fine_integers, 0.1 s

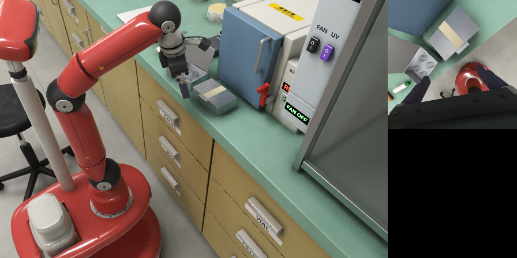R 334 -91 940, 28 5 -96, -43 -88 -17, 110. Camera -95 -711 1505, 43 55 -72, 81 -58 4
33412,-9122,93969,-29155,7093,-4024,11000

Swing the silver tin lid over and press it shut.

35895,-6352,96828,-27489,10158,-4419,11000
